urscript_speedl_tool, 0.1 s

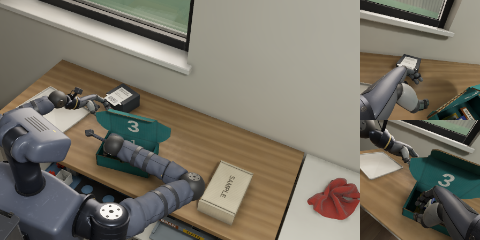R -193 1278 1096, -33 94 9, 26 0 97, 17, tips 15 31 124, 24 63 126, 6 63 125, -10 40 66, -22 39 59. L -225 1260 1300, 72 67 -19, -26 0 -97, 48, tips 15 -15 124, 24 -78 125, 6 -78 125, -10 -40 66, -21 -39 60. Base. Camera 2160, 6 70 71, 100 -8 0

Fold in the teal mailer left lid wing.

speedl(in_tool([0.000, 0.000, 0.000, 0.00, 0.00, 0.00]), a=5) # right
rq_move(209) # right
set_thumb([0.000, 0.000, 0.000]) # right
set_index([0.000, 0.000, 0.000]) # right
set_middle([0.000, 0.000, 0.000]) # right
set_ring([0.000, 0.000, 0.000]) # right
set_little([0.000, 0.000, 0.000]) # right
speedl(in_tool([0.010, 0.009, -0.001, 0.00, 0.00, 0.00]), a=5) # left
rq_move(128) # left
set_thumb([0.000, 0.000, 0.000]) # left
set_index([0.000, 0.000, 0.000]) # left
set_middle([0.000, 0.000, 0.000]) # left
set_ring([0.000, 0.000, 0.000]) # left
set_little([0.000, 0.000, 0.000]) # left
set_base([0.000, 0.000, 0.00])
